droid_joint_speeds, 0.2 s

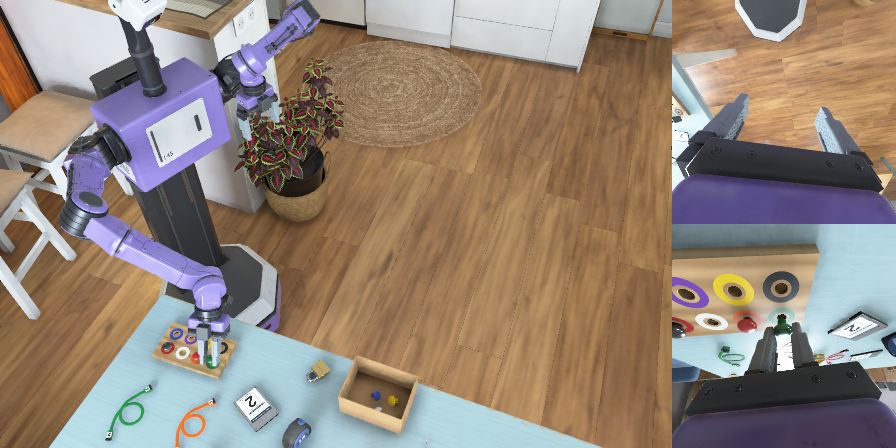R joints 108 33 40 80 -79 -70 127, 633 -345 46, 28 -42 -86, 83 56 0, 23. L joints 145 52 74 125 94 117 -149, 326 151 344, 0 0 -100, 0 100 0, 94. Torso joints 728. Base. Camera 1441 -606 1375, -50 45 -74, 71 70 -5

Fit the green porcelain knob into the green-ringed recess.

[-0.03, -0.01, 0.00, -0.02, -0.01, 0.02, 0.00, 0.85, 0.00, 0.00, 0.00, 0.00, 0.00, 0.00, 0.00, 0.00, 0.000, 0.000, 0.000, 0.00]
